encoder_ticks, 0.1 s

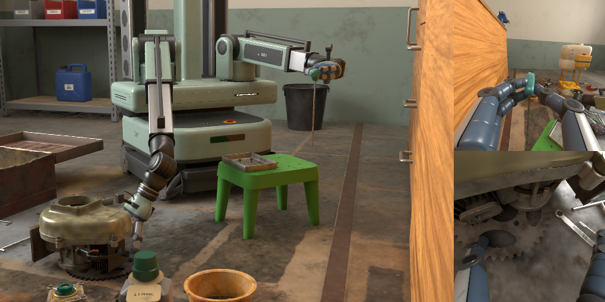R joints 20 63 243 -38 -57 165, 608 -505 24, 1 -55 -83, -97 -21 13, 126, tips 0 -77 144, 12 102 130, -12 102 130. L joints 15 83 51 93 -65 -8, 658 103 468, 64 -77 0, -77 -64 0, 5, tips 0 13 145, 12 -10 145, -12 -8 146. Torso joints 18. Camera 1989 -900 585, -87 45 -21, 46 89 0
2274,2766,243,1615,1404,3930,126,0,-77,144,12,102,130,-12,102,130,2217,2990,51,3111,1308,1957,5,0,13,145,12,-10,145,-12,-8,146,18

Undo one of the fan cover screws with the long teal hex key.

2258,2758,234,1624,1397,3886,126,0,-85,140,12,101,130,-12,102,129,2217,2990,51,3111,1308,1957,0,0,-4,137,12,6,137,-12,7,138,17
